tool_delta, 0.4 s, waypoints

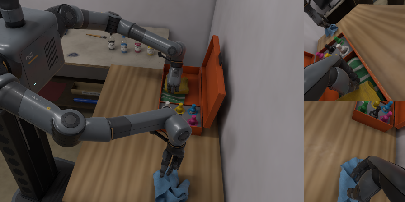R 85 942 637, -31 79 -53, 39 61 69, 28, tips 16 25 124, 26 69 125, 6 69 125, -13 40 67. L 137 985 1170, 3 98 20, 10 -20 97, 0, tips 15 -40 124, 24 -50 125, 6 -52 125, -13 -40 65. Base. Camera 1027, 3 67 74, 100 -4 0

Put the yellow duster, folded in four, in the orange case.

R500500500500500500501t500500500i500500500m500500500r500500500 L497513492514500500527t501515500i502482501m500485500r500500501 B500500500
